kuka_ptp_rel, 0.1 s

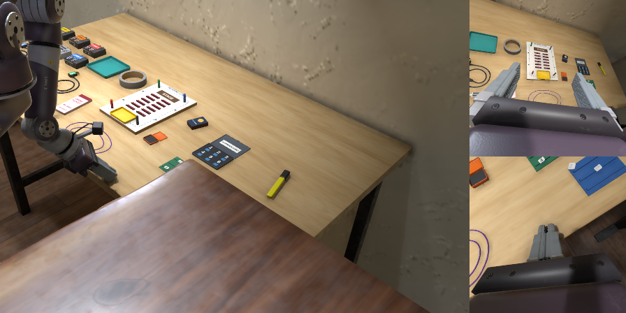R joints -3 49 84 79 39 -59 -148, 233 -300 18, 33 -52 -79, -84 -54 1, 4. L joints -21 0 68 92 -41 -44 -151, 443 -70 302, 52 -69 -50, -70 -68 21, 94. Torso joints 788. Camera -662 -729 824, 79 9 -61, 16 -99 5

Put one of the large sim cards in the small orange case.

R: PTP_REL {A1 -0.85, A2 -0.10, A3 0.19, A4 0.11, A5 -0.61, A6 -0.23, A7 0.14}
R: GRIP(7.0)
